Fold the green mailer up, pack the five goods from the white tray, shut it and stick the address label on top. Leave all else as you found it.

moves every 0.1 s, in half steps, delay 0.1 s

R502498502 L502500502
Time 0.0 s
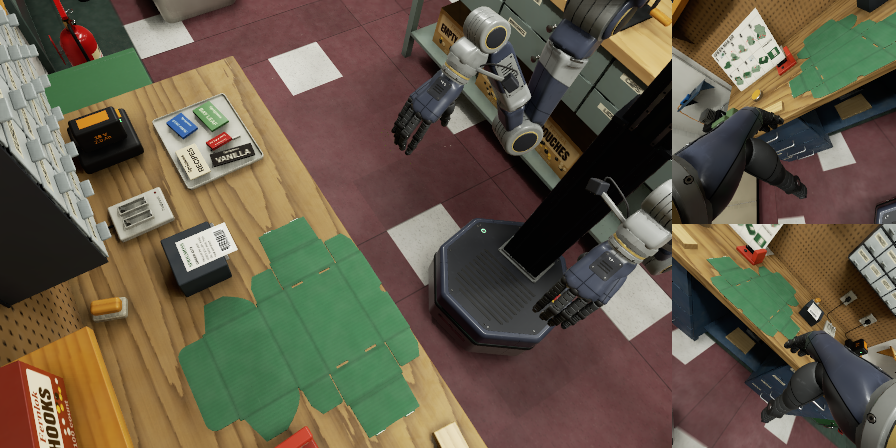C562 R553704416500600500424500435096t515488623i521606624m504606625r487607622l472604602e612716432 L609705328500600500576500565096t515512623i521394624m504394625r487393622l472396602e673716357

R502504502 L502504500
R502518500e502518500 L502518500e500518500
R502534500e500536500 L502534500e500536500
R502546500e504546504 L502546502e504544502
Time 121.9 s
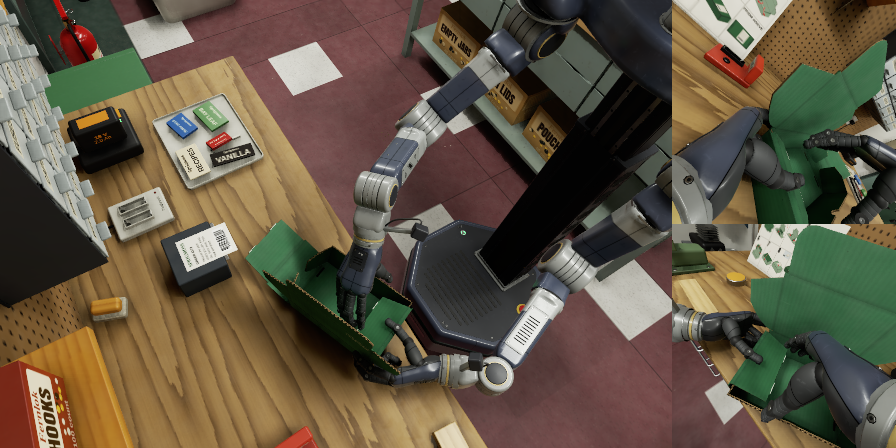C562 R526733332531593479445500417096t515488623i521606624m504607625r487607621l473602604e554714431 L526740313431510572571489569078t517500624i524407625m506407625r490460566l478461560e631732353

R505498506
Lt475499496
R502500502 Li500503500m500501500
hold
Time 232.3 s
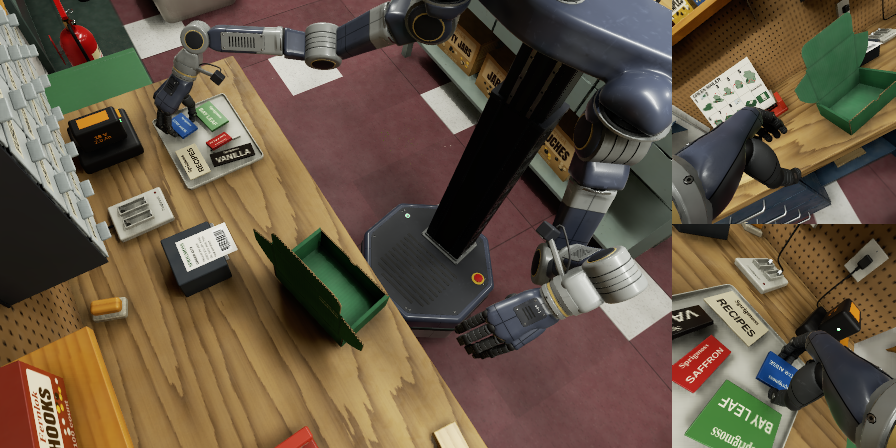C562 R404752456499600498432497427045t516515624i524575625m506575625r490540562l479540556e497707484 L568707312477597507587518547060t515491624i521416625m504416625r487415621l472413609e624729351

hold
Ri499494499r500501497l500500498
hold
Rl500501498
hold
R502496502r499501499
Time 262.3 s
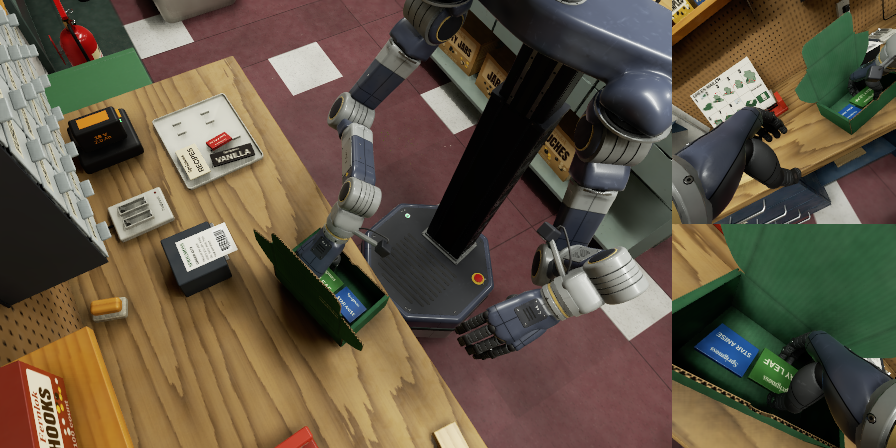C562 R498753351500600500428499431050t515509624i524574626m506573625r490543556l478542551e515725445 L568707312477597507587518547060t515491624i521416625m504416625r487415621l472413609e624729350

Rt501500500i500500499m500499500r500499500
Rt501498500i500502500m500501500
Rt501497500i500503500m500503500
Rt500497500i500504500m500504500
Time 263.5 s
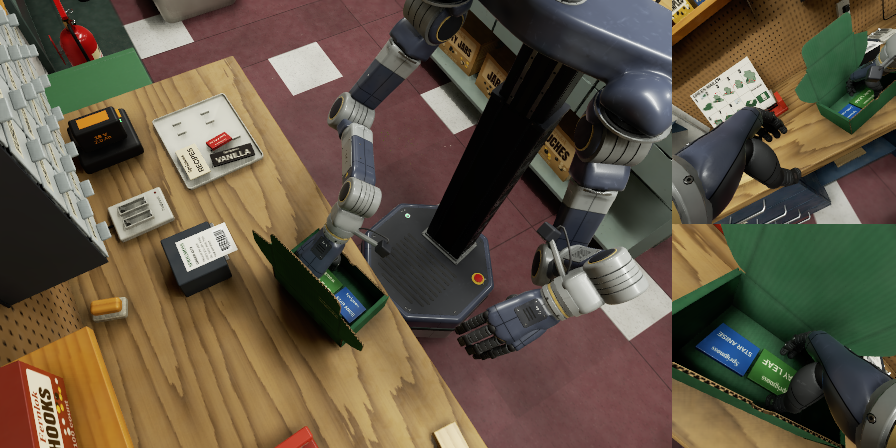C562 R498753351500600500428500431069t515505624i524588625m507591625r490540565l478540558e515725445 L568707312477597507587518547060t515491624i521416625m504416625r487415621l472413609e624729350

R502452504m500498500
R502428504
R504418504l501499501
R501414506
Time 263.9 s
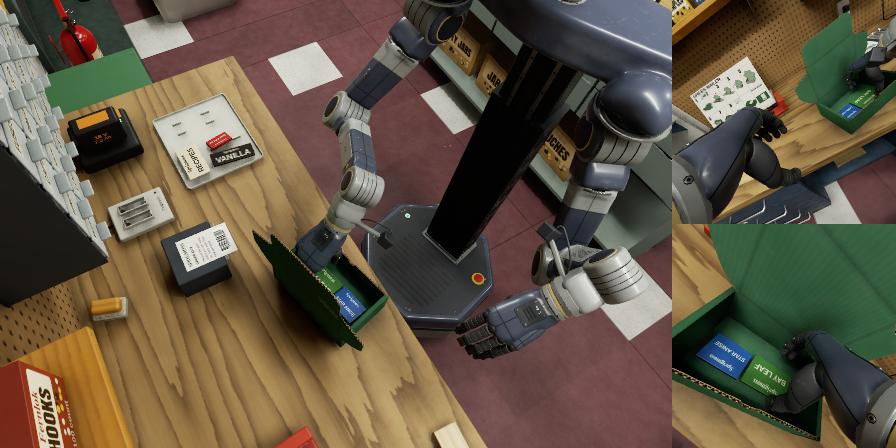C562 R498742351500600499427499431067t515506624i524588625m506588625r490540566l478540559e511722443 L568707312477597507587518547060t515491624i521416625m504416625r487415621l472413609e624729351

R499414510
R487428529e471474494
R465454555
R446476575500502500500
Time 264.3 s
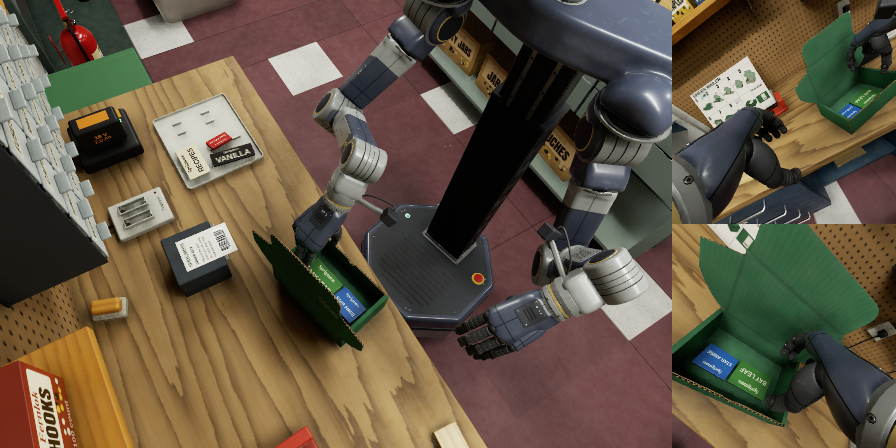C562 R496726355499600499428499431067t515506624i524588625m506588625r490540566l479539560e506716439 L569707312476597507587518547060t515491624i521416625m504416625r487415621l472413609e624729351

R441490583
R441494585
R441496585e506514564
R441496583e505510560
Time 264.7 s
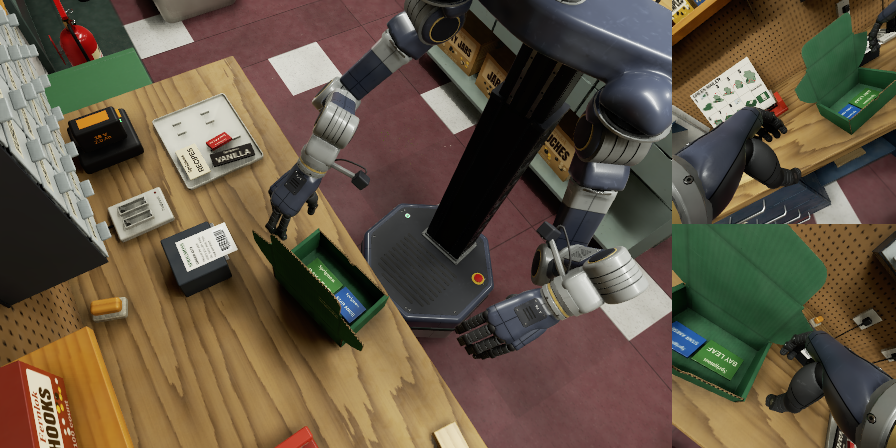C562 R484724371500600499427499432067t515506624i524588625m506588625r490540566l479539560e505720452 L568707312477597507587518547060t515491624i521416625m504416625r487415621l472413609e624729350

R441496583500502502500e509510555
R441498585
R441496585
R441496583
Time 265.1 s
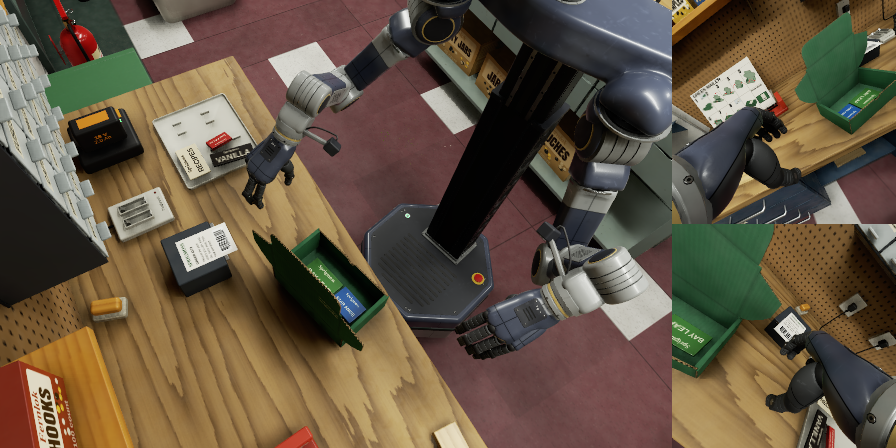C562 R469723391499600499426498432067t515506624i524588625m506588625r490540566l479539560e508722464 L568707312477597507587518547060t515491624i521416625m504416625r487415621l472413609e624729351

R441496583
R441496583500502500500
R441496583e501494538
R441496583e497490538
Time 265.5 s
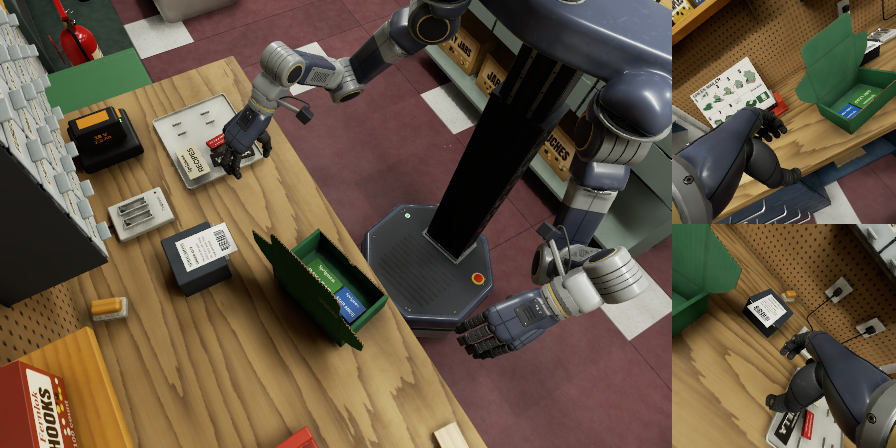C562 R456722409499600499426498433067t515506624i524588625m506588625r490540566l479539560e510723473 L568707312477597507587518547060t515491624i521416625m504416625r487415621l472413609e624729351

R443496585e497490532
R443496585500502502500e495488531
R441496583
R441498583
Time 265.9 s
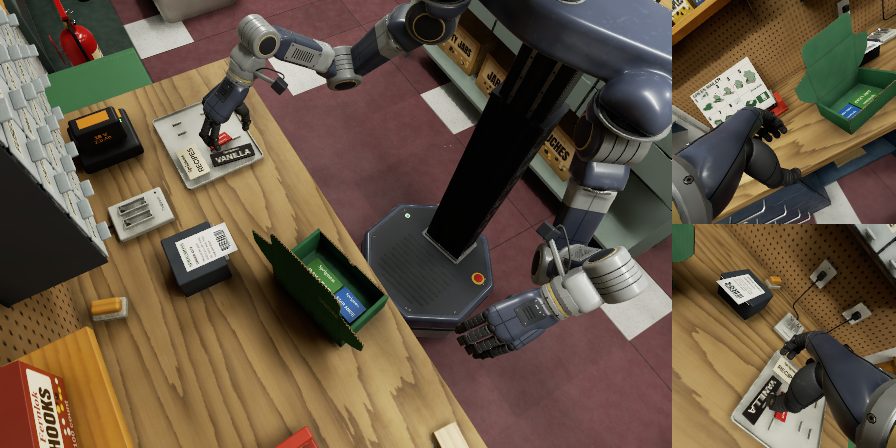C562 R443722427498600499425498433067t515506624i524588625m506588625r490540566l479539560e509721480 L568707312477597507587518547060t515491624i521416625m504416625r487415621l472413609e624729351

R443500581
R450518571
R465546553498502500500
R481564532
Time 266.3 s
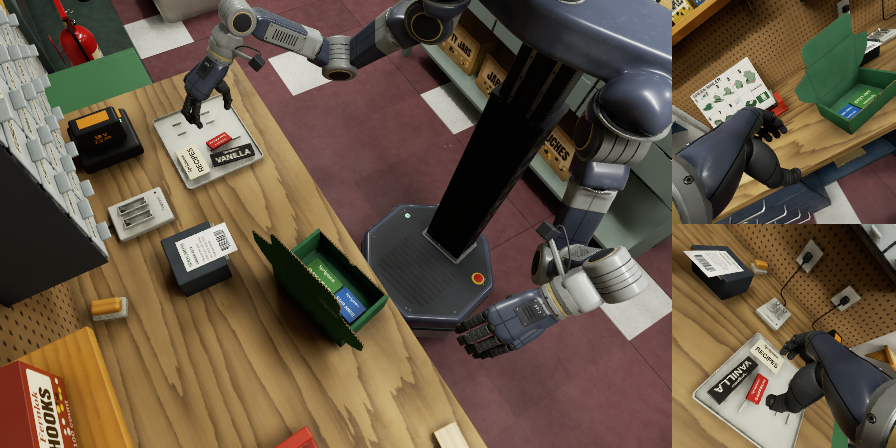C562 R430725443498600499425498433067t515506624i524588625m506588625r490540566l479539560e507717485 L568707312477597507587518547060t515491624i521416625m504416625r487415621l472413609e624729351

R493568515500500502500
R500550502
R504522500
hold
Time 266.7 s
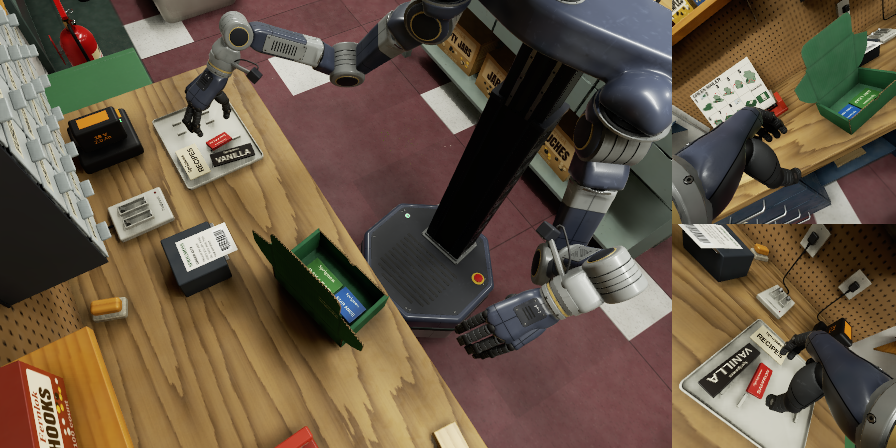C562 R428737446498600498425497434067t515506624i524588625m506588625r490540566l479539560e512722485 L568707312477597507587518547060t515491624i521416625m504416625r487415621l472413609e624729351

R502498500
R502498500
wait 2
R504498500
R504498498
hold
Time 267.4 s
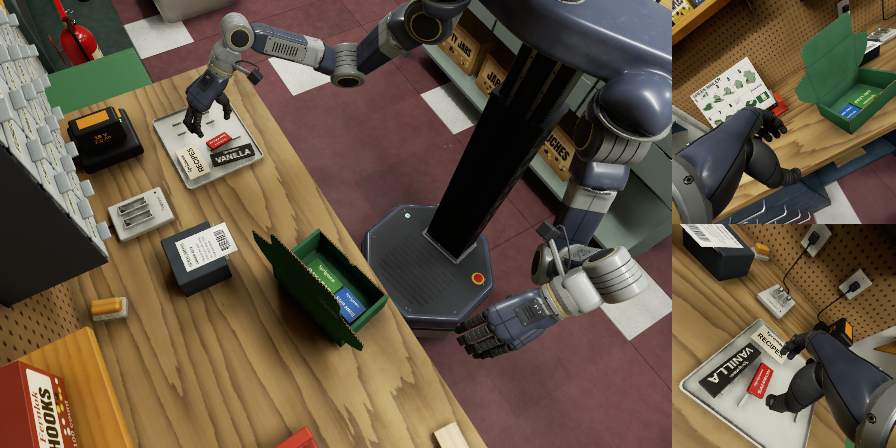C562 R428737446498600498425497434067t515506624i524588625m506588625r490540566l479539560e513722484 L568707312477597507587518547060t515491624i521416625m504416625r487415621l472413609e624729351

hold
hold
R504526500
R504554500e522514498
R504556500
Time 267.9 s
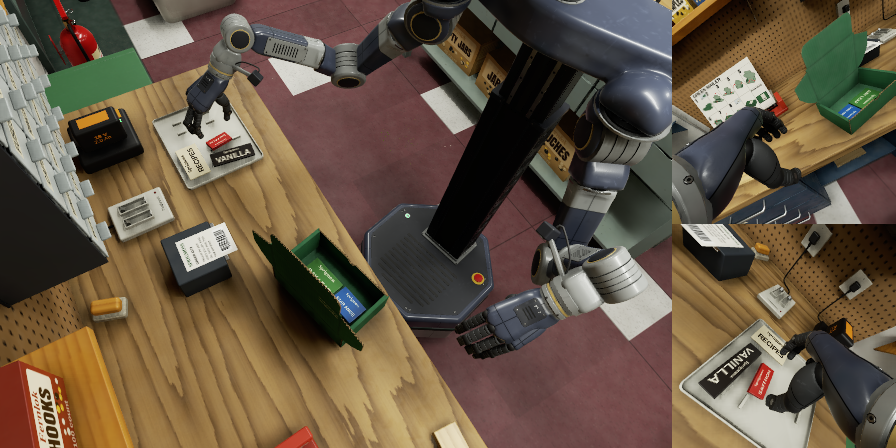C562 R429740446498600498425497434067t515506624i524588625m506588625r490540566l479539560e514723484 L568707312477597507587518547060t515491624i521416625m504416625r487415621l472413609e624729351

R504546500
R504538500
R502530502
R502516502
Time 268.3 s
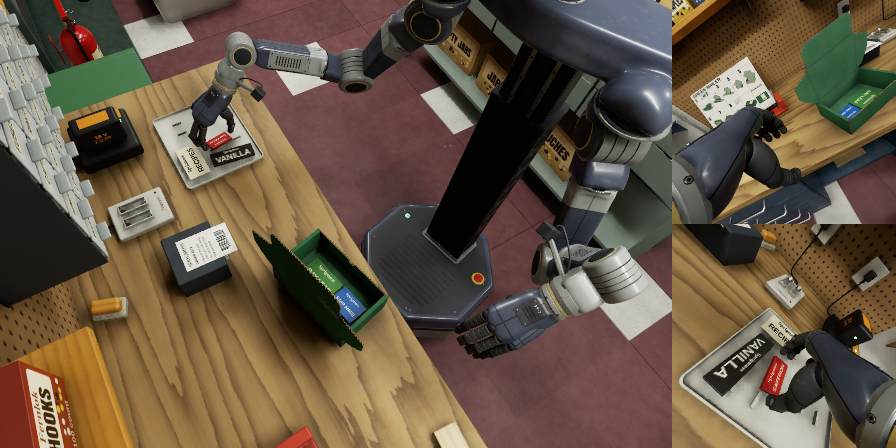C562 R429751446498600498425497434067t515506624i524588625m506588625r490540566l479539560e518726483 L568707312477597507587518547060t515491624i521416625m504416625r487415621l472413609e624729351

hold
hold
R500498502492500497500
R500498504483500493500
